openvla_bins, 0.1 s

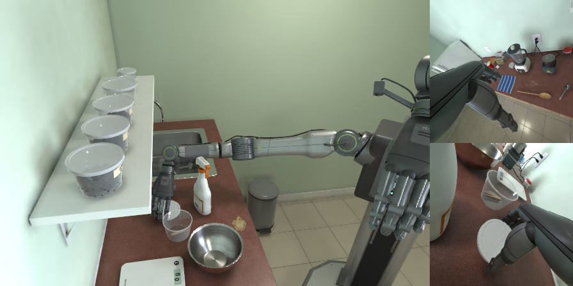R -213 292 1300, -9 86 50, -9 49 -86, 114, tips 17 -12 147, 25 123 149, 5 123 149, -15 122 145, -34 121 124. L 319 109 544, -1 86 51, 58 -41 70, 114, tips 18 13 147, 25 -124 148, 5 -124 149, -15 -125 145, -33 -123 122. Camera 1846, 2 -86 -51

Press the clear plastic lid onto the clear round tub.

128 128 128 128 128 128 232 128 129 128 128 127 128 128 128 128 128 127 128 128 126 129 128 128 128 128 128 128 255 128 128 128 128 128 128 128 128 128 128 128 128 128 128 128
